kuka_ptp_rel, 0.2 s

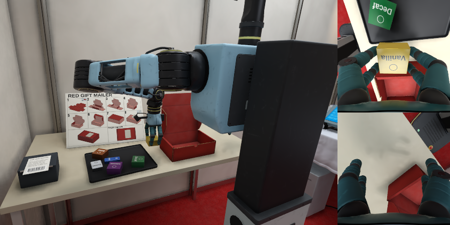R joints 61 71 -80 127 -108 82 102, 365 -251 906, 0 0 -100, -71 71 0, 112, tips 18 -66 131, 19 66 131, -19 66 131, -19 -66 131. L joints 81 51 -104 118 -105 75 67, 390 167 886, 0 1 -100, 100 -6 0, 48, tips 19 32 130, 19 -33 131, -19 -33 131, -19 32 131. Torso joints 742. Base. Camera -403 460 1273, 87 -40 -28, -41 -91 4

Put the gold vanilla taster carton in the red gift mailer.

R: PTP_REL {A1 0.00, A2 -0.01, A3 0.00, A4 -0.06, A5 0.02, A6 -0.01, A7 -0.05}
R: GRIP(111.6)
L: PTP_REL {A1 -1.07, A2 -8.23, A3 0.98, A4 -0.20, A5 -1.02, A6 1.81, A7 9.69}
L: GRIP(33.8)
